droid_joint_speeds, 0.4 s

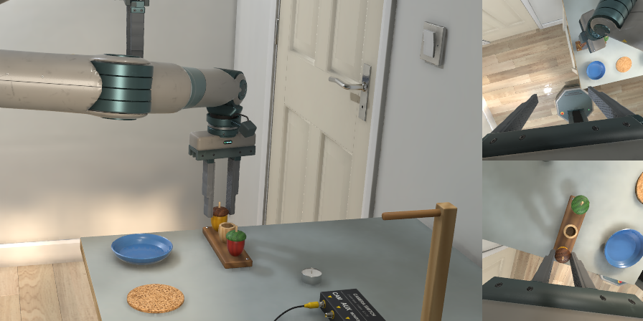R joints 89 10 -100 65 -87 80 -51, 720 -34 63, 0 0 -100, -96 -27 0, 38. L joints 112 28 -88 102 112 -98 75, 551 101 348, 0 0 -100, 0 -100 0, 128. Torso joints 681. Camera 435 -1560 673, 20 93 -31, 98 -19 5

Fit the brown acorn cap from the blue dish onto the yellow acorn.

[-0.01, 0.00, 0.00, -0.01, 0.00, -0.01, -0.01, 0.78, 0.00, 0.00, 0.00, -0.01, 0.00, 0.00, 0.00, 0.00, 0.000]
